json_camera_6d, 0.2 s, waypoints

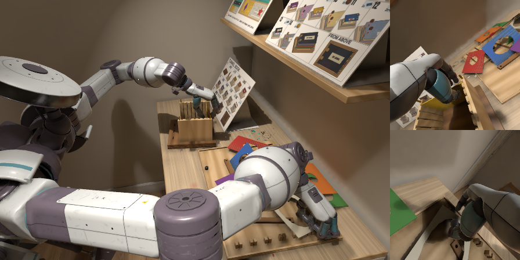R 375 313 803, 7 85 51, 50 42 -76, 17, tips 24 31 134, 25 83 136, 8 54 90. L 59 -70 1207, 17 81 56, -98 16 6, 24, tips 22 -36 153, 30 -80 155, 6 -80 155. Base. Camera 746, -5 -84 -54
{"right": {"position": [0.375, 0.313, 0.803], "rotation": [0.865, -0.311, 0.395, 0.497, 0.416, -0.761], "gripper": 0.017, "thumb": [0.024, 0.031, 0.134], "index": [0.025, 0.083, 0.136], "middle": [0.008, 0.054, 0.090]}, "left": {"position": [0.059, -0.070, 1.207], "rotation": [0.047, 0.561, -0.826, -0.985, 0.165, 0.056], "gripper": 0.024, "thumb": [0.022, -0.036, 0.153], "index": [0.030, -0.080, 0.155], "middle": [0.006, -0.080, 0.155]}, "base": [0.000, 0.000, 0.000]}

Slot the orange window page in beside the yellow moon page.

{"right": {"position": [0.375, 0.313, 0.803], "rotation": [0.864, -0.311, 0.395, 0.497, 0.416, -0.761], "gripper": 0.016, "thumb": [0.024, 0.033, 0.134], "index": [0.025, 0.083, 0.136], "middle": [0.008, 0.054, 0.093]}, "left": {"position": [0.059, -0.071, 1.207], "rotation": [0.047, 0.561, -0.826, -0.985, 0.165, 0.056], "gripper": 0.024, "thumb": [0.022, -0.036, 0.153], "index": [0.030, -0.079, 0.155], "middle": [0.006, -0.080, 0.155]}, "base": [0.000, 0.000, 0.000]}
